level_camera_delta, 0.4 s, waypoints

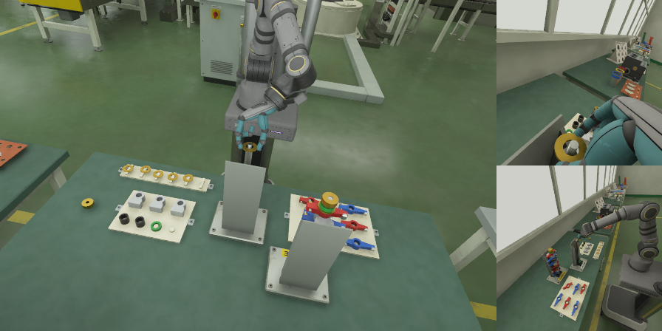R 43 408 534, -2 88 -47, -100 -2 0, 21, tips 13 15 104, 12 60 105, 6 37 57. Base. Camera 721, 7 66 75, 100 -10 0

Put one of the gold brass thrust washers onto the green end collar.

R500511502500500500485t500505499i501495499m500500501 B500500500
